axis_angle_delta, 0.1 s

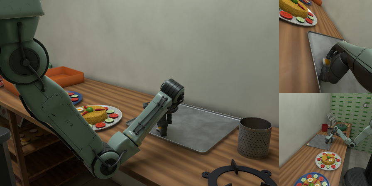R 605 -135 2, 1 1 -100, 83 56 1, 16, tips 23 31 128, 23 80 130, 8 53 80, -13 50 71. Base. Camera -354 -586 547, 82 47 -33, 49 -87 -4

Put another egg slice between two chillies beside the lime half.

position: 0.0 0.1 0.6; gripper: 1.6; thumb: -0.1 0.0 0.0; index: 0.0 -0.2 0.0; middle: 0.0 -0.1 0.2; ring: 0.0 -0.1 0.3
base: 0.0 0.0 0.0
